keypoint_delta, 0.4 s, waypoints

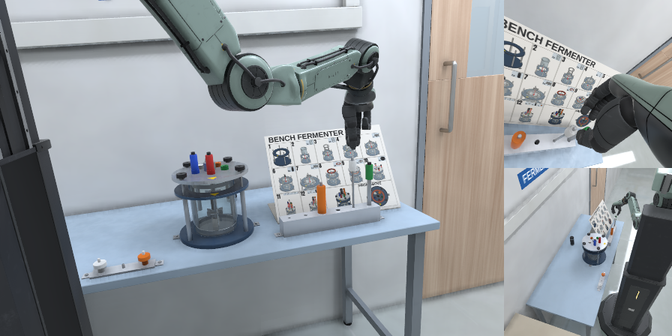R 280 183 941, 0 100 0, 31 0 95, 29, tips 19 32 148, 31 80 150, 9 80 150, -13 49 79. Base. Camera 439, -2 24 97, 100 8 0

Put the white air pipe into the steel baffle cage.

R500563499499500496502500505t500499500r500500499 B500500500
